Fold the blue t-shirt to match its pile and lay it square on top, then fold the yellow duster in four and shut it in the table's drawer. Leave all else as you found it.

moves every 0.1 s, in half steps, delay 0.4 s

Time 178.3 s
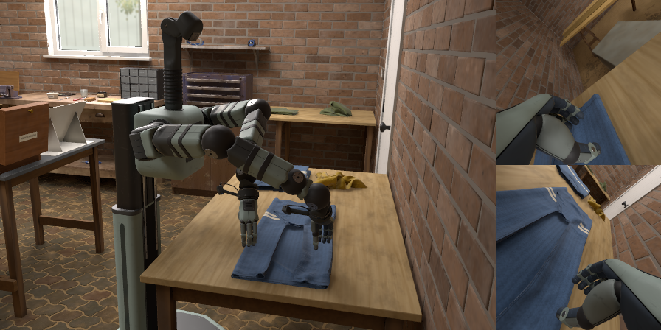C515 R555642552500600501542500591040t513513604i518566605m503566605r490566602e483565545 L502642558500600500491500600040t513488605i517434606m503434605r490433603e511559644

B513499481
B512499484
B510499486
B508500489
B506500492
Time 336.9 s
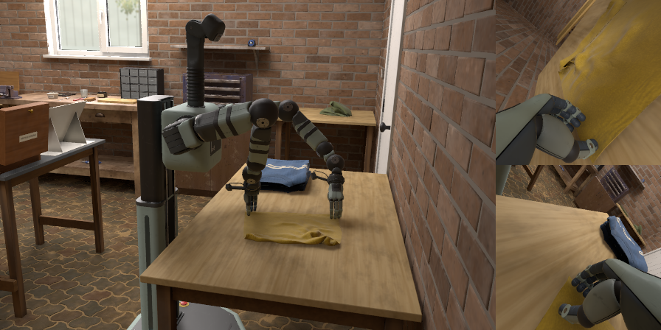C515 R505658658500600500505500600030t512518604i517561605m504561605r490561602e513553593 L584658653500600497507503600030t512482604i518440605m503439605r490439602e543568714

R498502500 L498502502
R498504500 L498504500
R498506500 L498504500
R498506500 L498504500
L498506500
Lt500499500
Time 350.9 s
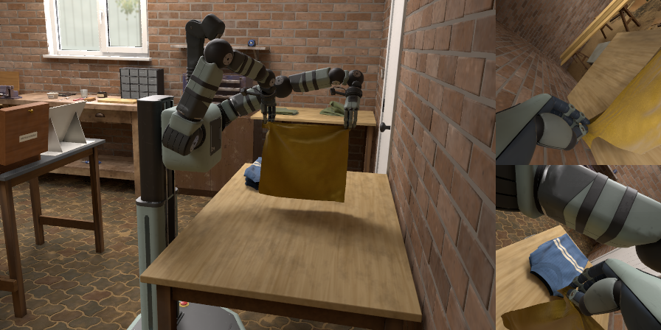C515 R521577694500600500523500597000t515540601i518549605m503544604r489542602e478510612 L598577676498600495523506597000t512459601i519452606m503455605r490460602e536544717

R497520485 L494520487
R495518483 L494518480
R494516477 L494516477
R495514471e505506474 L494514470
R494512466 L492512466
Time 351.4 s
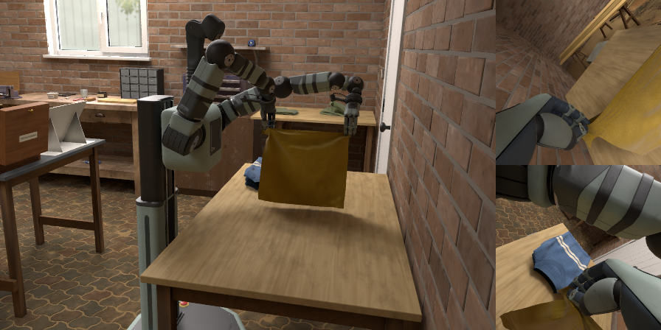C515 R521583692500600500523500597000t515540601i518549605m503544604r489542602e479511612 L598583674499600495523506597000t512459601i519452606m503455605r490460602e536544719

R492512466 L492512466
R492510466 L490512466
R492510466 L490510466
R492510466 L490508466
R493510464 L491508464
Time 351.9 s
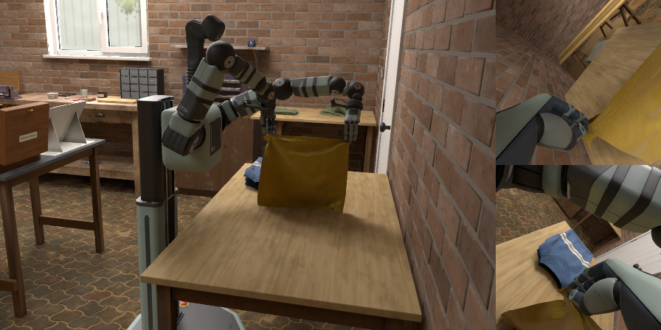C515 R521588686500600500523500597000t515540601i518549605m503544604r489542602e480512607 L598588668499600495523506597000t512459601i519452606m503455605r490460602e537546716

R491508462 L489510463
R491510464 L490510466
R490512466 L490512466
R492516468 L490514468
R494518468 L490518469
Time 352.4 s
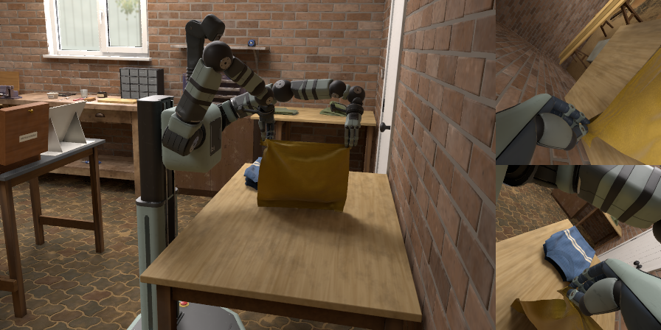C515 R519591676500600500523500597000t515540601i518549605m503544604r489542602e478512600 L596591658499600495523505597000t512459601i519452606m503455605r490460602e537548712

R492520470 L492520470
R492522470 L492522470
R494524470 L491522472
R493524472 L489524471
R493524472 L491526474
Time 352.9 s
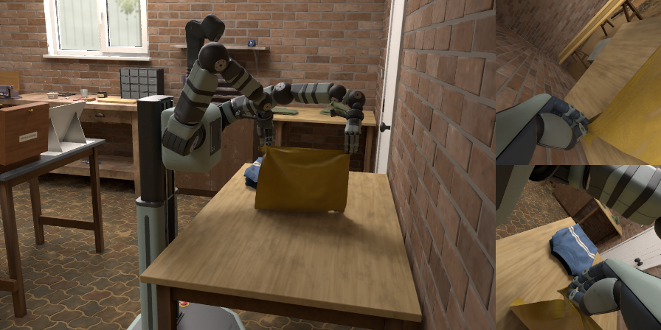C515 R518595667500600500523500597000t515540601i518549605m503544604r489542602e475513593 L594595649499600495523505597000t512459601i519452606m503455605r490460602e537550707

R493526472 L491526474
R493526474 L493524474498500498500
R493526474 L492526476
R492524476 L490524476
R492524478 L490522478e499528465
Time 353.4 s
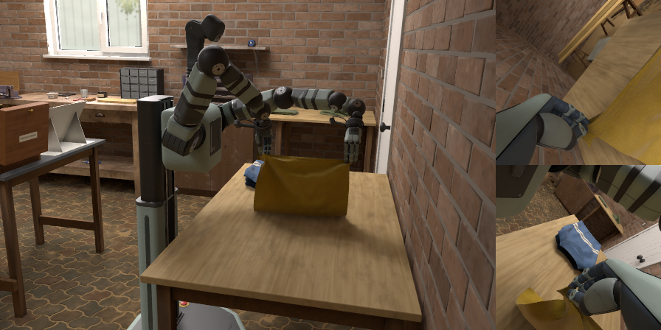C515 R516602659500600500523500597000t515540601i518549605m503544604r489542602e475515588 L593602641498600495523505597000t512459601i519452606m503455605r490460602e538554702

R494522478 L492522478e498528467
R494522478 L492522478e499526473
R494522478 L493522482e498524479
R496522481 L493522482e498524479
R495522483 L491520484
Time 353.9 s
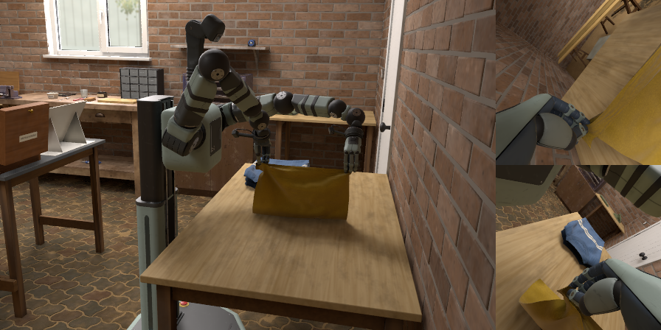C515 R515609652500600500523500597000t515540601i518549605m503544604r489542602e477518583 L592609634499600494523506597000t512459601i519452606m503455605r490460602e538558697

R495520485 L491520484
R495520485 L492520486
R495518485 L494518487
R494518487 L492516488
R494516489 L492516488
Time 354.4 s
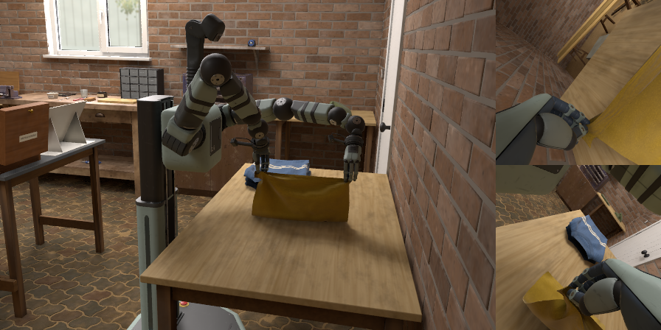C515 R514615646500600500523500597000t515540601i518549605m503544604r489542602e478520579 L591615627499600494523506597000t512459601i519452606m503455605r490460602e538563692

R496514491 L494514491
R498514491 L493514493
R498512491 L493512495
R497510493 L494510497
L494504499
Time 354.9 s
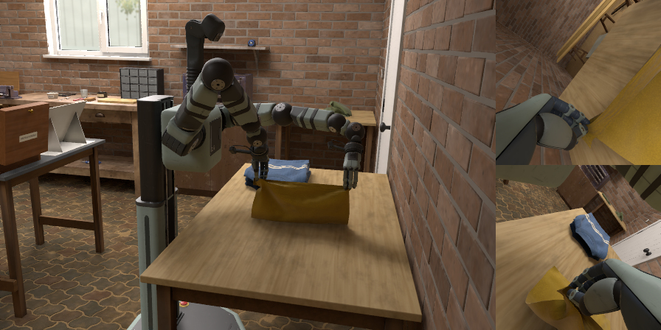C515 R513621641500600500523500597000t515540601i518549605m503544604r489542602e480523576 L590620623499600494522506597000t512459601i519452606m503455605r490460602e536568688

R498500502
hold
hold
hold
hold
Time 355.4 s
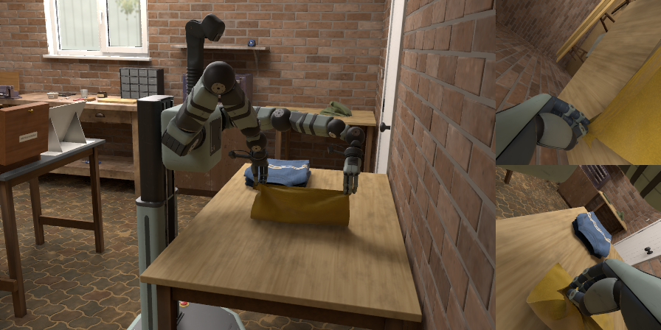C515 R512624639500600500523500597000t515540601i518549605m503544604r489542602e481525574 L589624621499600494522506597000t512459601i519452606m503455605r490460602e535572685

L495498507
R499500506 L496498509
hold
L495498507
R498498502
hold
L495498503
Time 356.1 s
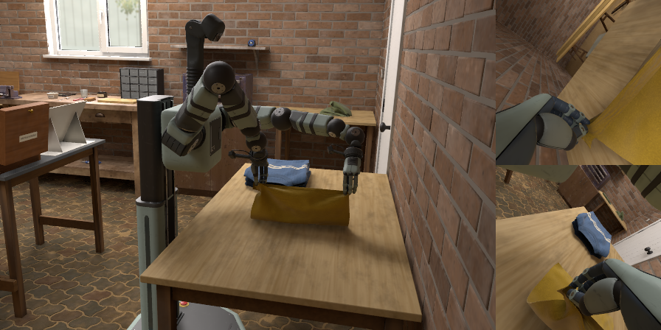C515 R512624639500600500523500597000t515540601i518549605m503544604r489542602e481525574 L589624621499600494522506597000t512459601i519452606m503455605r490460602e536572685

hold
hold
hold
hold
R497502504 L495502507
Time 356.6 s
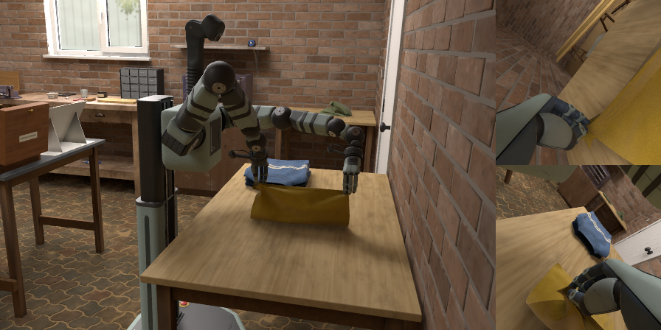C515 R512624640500600500523500597000t515540601i518549605m503544604r489542602e481525574 L589623621499600494522506597000t512459601i519452606m503455605r490460602e536571686

R497508504 L494508509
R497510506500498498500 L496510511500498500500
R499512506 L496512511
R499512506500498500500 L495512513
R497514506 L495514515500498502500
R497514507500498500500 L495514515
R498516510 L497516516500498500500
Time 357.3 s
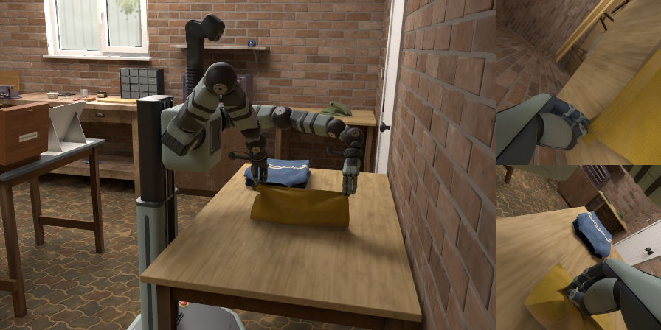C515 R512625640500600500522500598000t515540601i518549605m503544604r489542602e482526575 L589625622499600494522506597000t512459601i519452606m503455605r490460602e537571688

R498516512500498500500 L497516518
R498514512 L496516520500498500500
R498514512500498500500 L498516522502496500500
R499516514 L498516522
R499516516500498498500 L498514522500498500500
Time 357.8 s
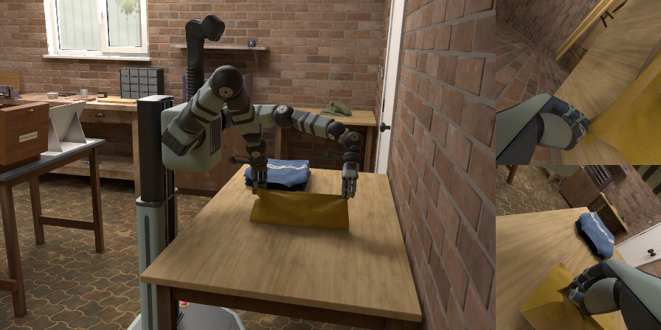C515 R512630641500600500521500598000t515540601i518549605m503544604r489542602e487529576 L589629625499600494520506598000t512459601i519452606m503455605r490460602e538570692

R501514518500498498500 L497514524
R500514520500498500500 L501514527500498500500
R502514523500498500500 L501514529
R500516522 L501516529500498500500
R500516522500498500500 L501514527
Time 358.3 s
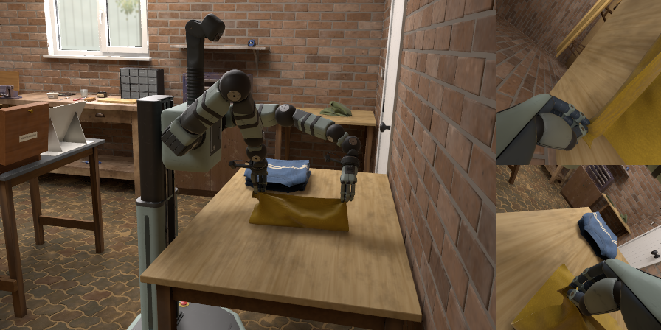C515 R512634645500600500519500598000t515540601i518549605m503544604r489542602e493531578 L589634630499600495518505598000t512459601i519452606m503455605r490460602e540570698

R502516523 L499514526500498500500
R500516522500498500500 L499516526
R500516520e522522512 L501516527500498500500
R502516521500498500500 L501516525
R500516520 L499516524502498498500
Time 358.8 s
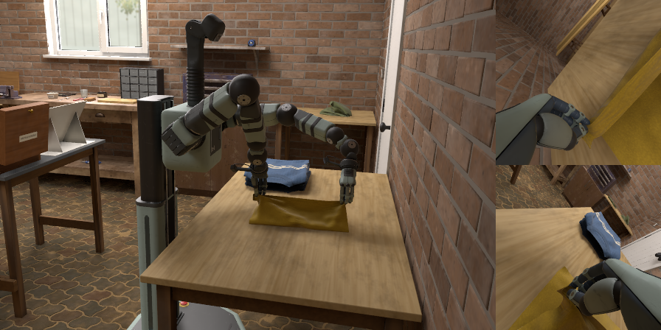C515 R513638650500600500517500599000t515540601i518549605m503544604r489542602e499535584 L591639637499600495517505598000t512459601i519452606m503455605r490460602e542570704

R501518518500498500500 L499516524
R501518518 L499516524500498500500
R501516518500498498500 L499518524
R501516518 L500518522500498500500
R501516516 L499516518
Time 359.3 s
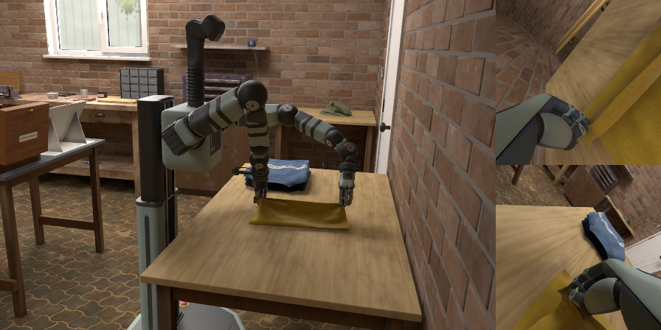C515 R514643656500600500515500599000t515540601i518549605m503544604r489542602e505539588 L591643644499600496515504599000t512459601i519452606m503455604r490460602e543571709

R499516514 L499516518
R499516514500498500500 L499516518
R499516514 L499514514502498500500
R500516512 L499514514
R500516510 L498514512
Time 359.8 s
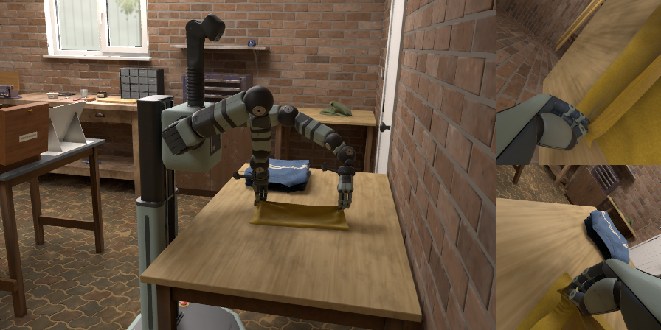C515 R514648661501600500514500599000t515540601i518549605m503544604r489542602e510544593 L592648650499600496513504599000t512459601i519452606m503455604r490460602e544573713

R498514508 L498514512
R498514508 L500512510
R498512508 L498512510
R499510506 L497510507
R499508504 L497508506
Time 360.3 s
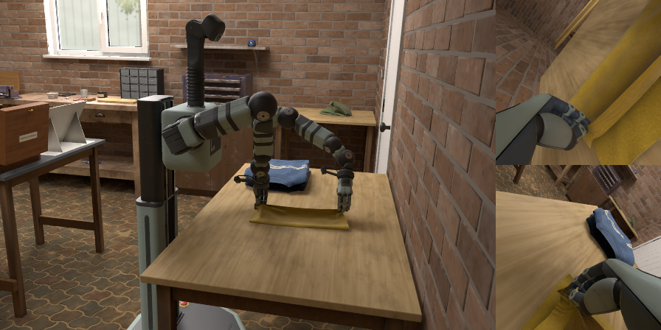C515 R515653664500600500513500599000t515540601i518549605m503544604r489542602e513548597 L592653654499600497513503599000t512459601i519452606m503455604r490460602e544575715

R500506502 L497506504
hold
R498500500
hold
hold
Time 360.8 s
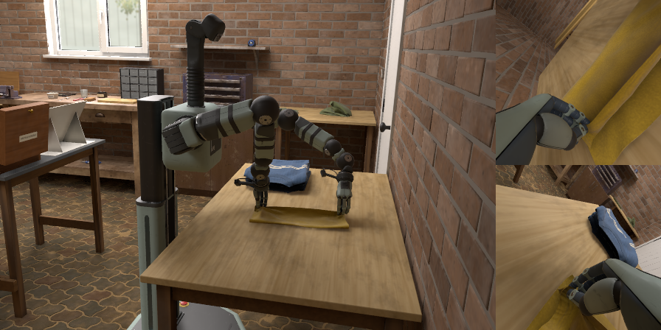C515 R515656666501600500513500599000t515540601i518549605m503544604r489542602e515551599 L593656656499600497513503599000t512459601i519452606m503455605r490460602e544577716

hold
hold
R498500498
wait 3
R496494499 L498494500500500498500
R496488499500498500500 L498486500
R498482502 L498482502
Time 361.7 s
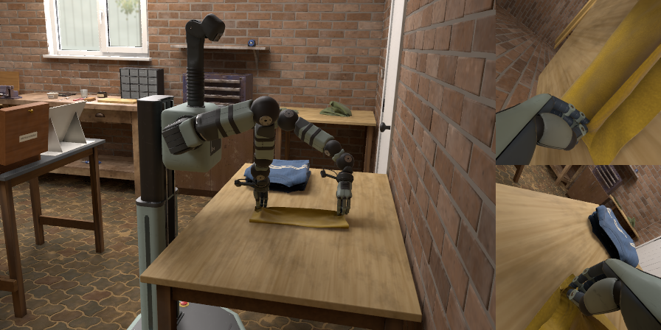C515 R515657666501600500513500599000t515540601i518549605m503544603r489542602e515552599 L593657656499600497513503599000t513458601i519452606m503455605r490460602e544578716

R497480504 L498478502
R497480504500500502500 L498476502
R497480504 L497478504502498498500
R498482508 L497482507
R498484512 L498484510500500500500
R499488516 L499488516
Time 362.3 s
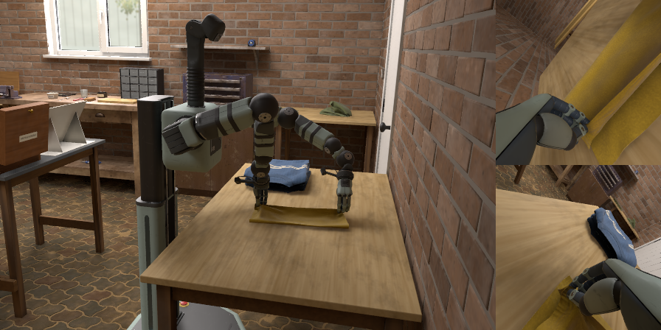C515 R515653666500600500512500599000t515540601i518549605m503544603r489542602e514549599 L593653657500600497513503599000t513459601i519452606m503455605r490460602e544575717

R501490518 L501488518
R501492518 L501490518
R499494514 L499494514
R498496508 L498498508
L498498502
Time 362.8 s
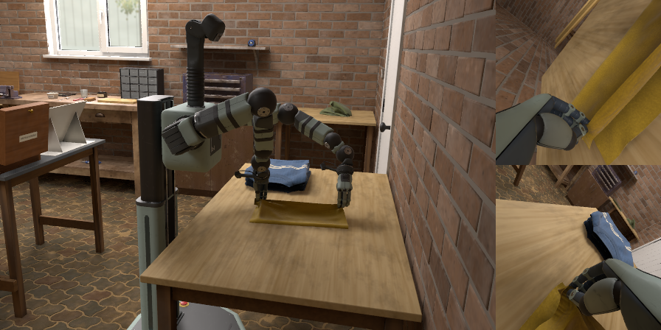C515 R515649669499600500512500599000t515540601i518549605m503544603r489542602e512545601 L593649659500600498512502599000t513459601i519452606m503455605r490460602e544571719

hold
hold
hold
R498500500
L498498498
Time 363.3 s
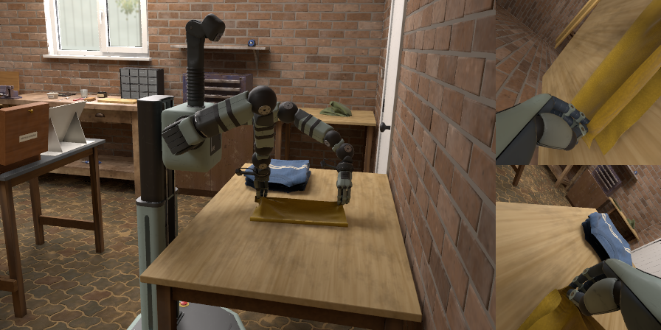C515 R515648672499600500512500599000t515540601i518549605m503544603r489542602e512544603 L594648662500600498512502599000t513459601i519452606m503455605r490460602e544570721

L499498496
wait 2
L496498499
hold
R498502500504500499500 L496500499504500499500
R498504498511500498500 L496504501511500498500
R498506498515500497500 L496506499516500499500
R498508498517500497500 L498508500519500498500
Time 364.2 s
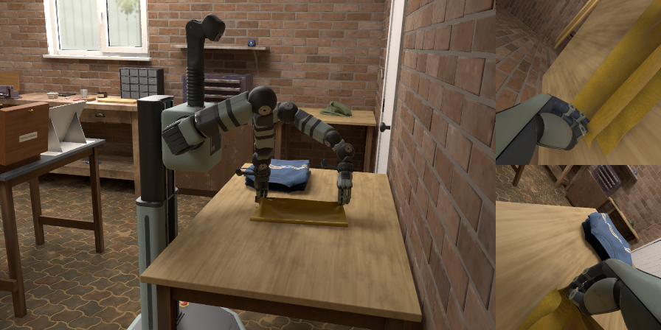C515 R515648672499600500512500599000t515540601i518549605m503544603r489542602e512544603 L594648661500600498512502599000t513459601i519452606m503455605r490460602e544570721

R497512495519500498500 L496508497519500498500
R496512497519500498500 L496510499521500498500
R498512498519500498500 L496512497519500498500
R499512496517500497500 L497512495517500497500
R498512491515500499500t502522487 L496512491515500497500
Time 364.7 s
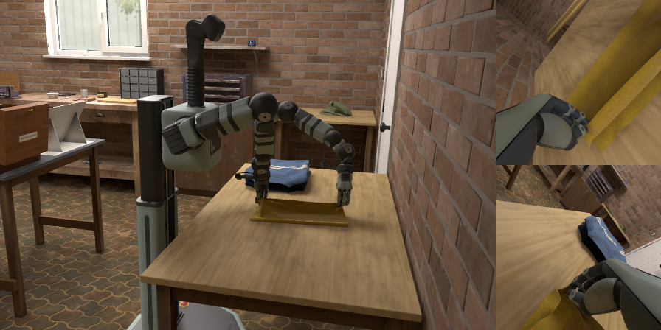C515 R516650672501600509512491599000t515540601i518549605m503544603r489542602e514550598 L594650662501600508512492599000t513458601i519452606m503455605r490460602e543569716

R496512487513500498500 L494510487515500499500
R497512485511500498500 L494510487511500498500
R496510487 L494508487
R498508489502500498500 L496506491502500498500
R498506491502500500500 L497506493502500500500
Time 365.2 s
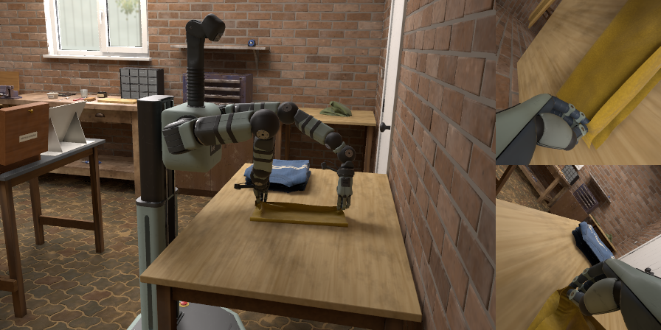C515 R515653671503597525512474596000t515540601i518549605m503544603r489542602e514561588 L594653661503597525512475596000t513458601i519452606m503455605r490460602e542569706

R497504493 L495506493502500500500
R497504493 L495504493
R497502495 L497500495
hold
hold
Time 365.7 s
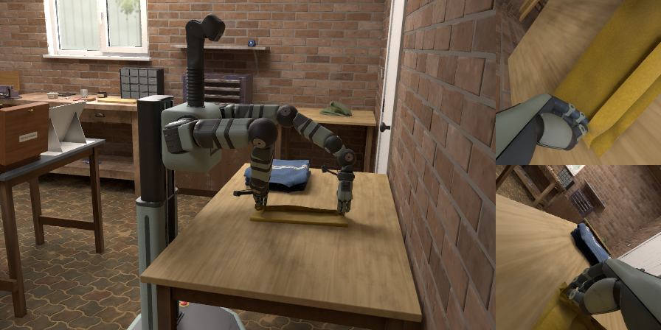C515 R515656668504595531511469594000t515540601i518549605m503544603r489542602e513566583 L593656658504595530512470594000t513458601i519452606m503455605r490460602e541572700

hold
hold
hold
L497498504
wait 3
R498494498 L496492499
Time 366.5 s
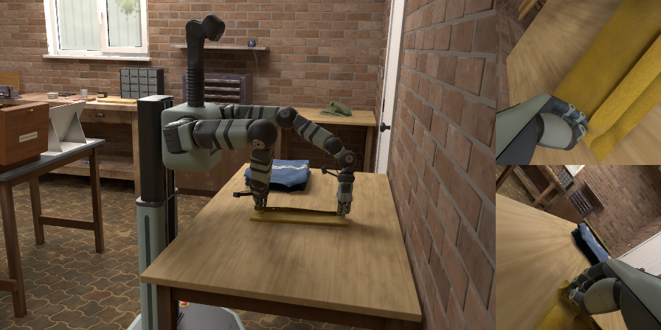C515 R515656667504595531512469594000t515540601i518549605m503544604r489542602e513567582 L593656657504595531512469594000t513458601i519452606m503455605r490460602e541572699

R498488498 L496486497
R497482495 L496482497
R497480495 L497480495
R497478493 L495478493
R498478491 L495476493
R498478489e487488485 L496476491
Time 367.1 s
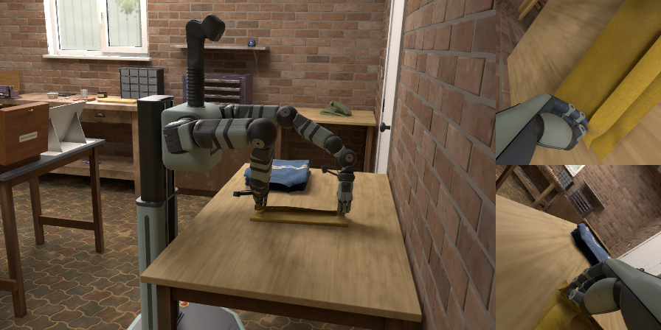C515 R515655666504595531512469594000t515540601i518549605m503544603r489542602e512566582 L593655657504595531512469594000t513458601i519452606m503455605r490460602e541571699

R498476489 L496476489
R496476487 L496474487
R497476485498502500500 L497474485498500500500
R495476483496502499500 L493474482496500501500
R496476481 L494474480494500501500
